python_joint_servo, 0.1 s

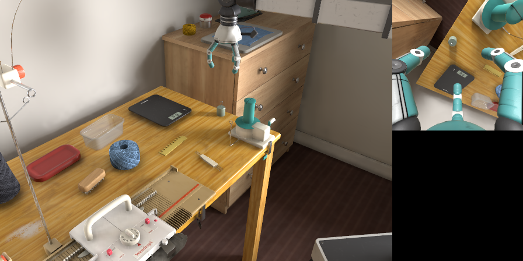R joints 37 171 167 0 -90 -89, 670 -468 989, 0 0 -100, 62 79 0, 95, tips 0 -59 147, 46 26 147, -46 26 147. Torso joints 755. Camera 900 725 1504, -8 -83 -56, -100 10 0
arm.servo_j([0.647, 0.171, 0.167, 0.001, -1.573, -1.555])
arm.gripper.move(0.095)
arm.move_thumb(0.000, -0.059, 0.147)
arm.move_index(0.046, 0.026, 0.147)
arm.move_middle(-0.046, 0.026, 0.147)
torso.move(0.755)

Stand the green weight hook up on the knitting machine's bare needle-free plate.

arm.servo_j([0.653, 0.177, 0.172, -0.002, -1.561, -1.457])
arm.gripper.move(0.077)
arm.move_thumb(0.000, -0.051, 0.147)
arm.move_index(0.036, 0.021, 0.147)
arm.move_middle(-0.036, 0.021, 0.147)
